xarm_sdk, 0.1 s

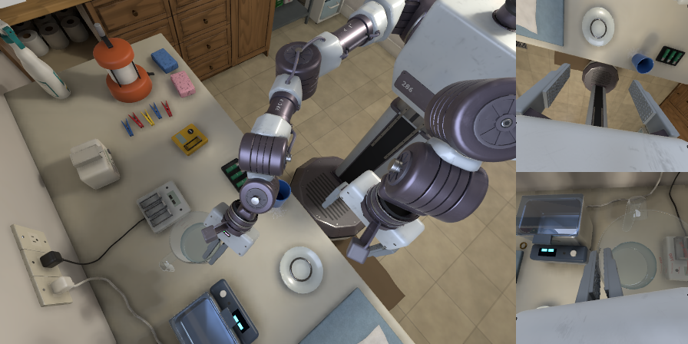R 813 -8 131, 70 13 -71, 25 -96 8, 8. L 557 119 289, 0 0 -100, 0 -100 0, 104. Camera 789 78 760, -30 -29 -91, -80 59 7
right.set_servo_cartesian([812.9, -7.8, 131.3, 173.7, -44.8, 19.1])
right.set_gripper_position(67)
left.set_servo_cartesian([556.9, 118.9, 289.4, 180.0, 0.1, -0.1])
left.set_gripper_position(850)

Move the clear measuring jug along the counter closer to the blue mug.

right.set_servo_cartesian([778.6, -7.5, 138.4, 173.8, -44.7, 25.4])
right.set_gripper_position(1)
left.set_servo_cartesian([555.9, 118.4, 289.9, 180.0, 0.0, 0.0])
